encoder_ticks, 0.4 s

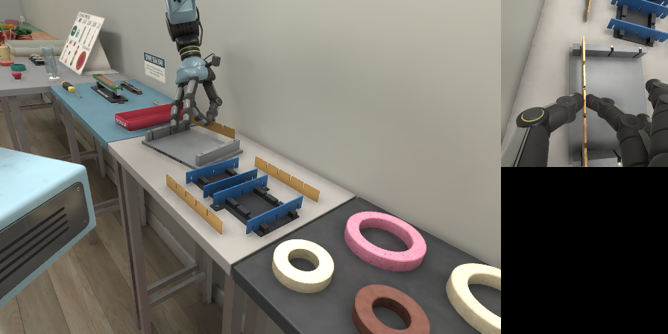R joints 6 55 20 80 -38 77 -126, 760 -20 956, -31 -41 -86, -89 45 10, 0, tips 0 -11 175, 30 97 176, 0 9 177, -30 97 176. Torso joints 567. Camera -65 -345 1262, 87 19 -46, 26 -96 8
2112,2669,2280,2959,1612,2923,617,0,0,-11,175,30,97,176,0,9,177,-30,97,176,567

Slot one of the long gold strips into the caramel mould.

2110,2674,2277,2962,1606,2913,618,1,0,4,168,30,97,176,0,-15,164,-30,97,176,567
